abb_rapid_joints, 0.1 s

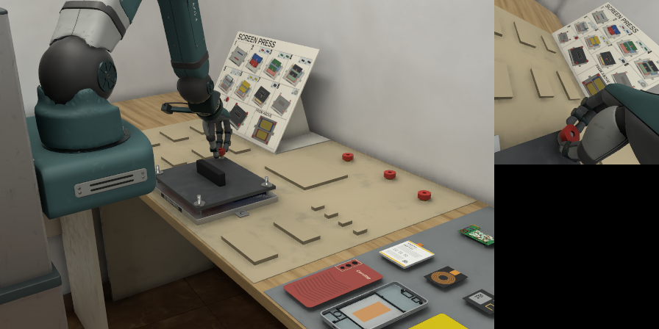R joints -36 44 121 -28 0, 475 320 62, 9 6 -99, 80 59 11, 22, tips 15 26 124, 24 64 126, 6 64 126. Torso joints 689. Base. Camera -200 -924 568, 48 80 -36, 85 -53 -3
MoveAbsJ [-36.0,43.6,121.5,-28.2,-0.1], vmax, fine, tool0;
g_MoveTo 22.4;
Set_thumb [14.6,26.4,124.4];
Set_index [24.0,64.2,125.5];
Set_middle [6.4,63.6,125.8];
Set_torso [688.7];
Set_base [0.0,0.0,0.0];

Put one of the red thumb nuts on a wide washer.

MoveAbsJ [-36.1,43.6,121.5,-28.2,0.0], vmax, fine, tool0;
g_MoveTo 28.8;
Set_thumb [14.6,22.5,124.3];
Set_index [23.9,68.3,125.5];
Set_middle [6.3,67.7,125.7];
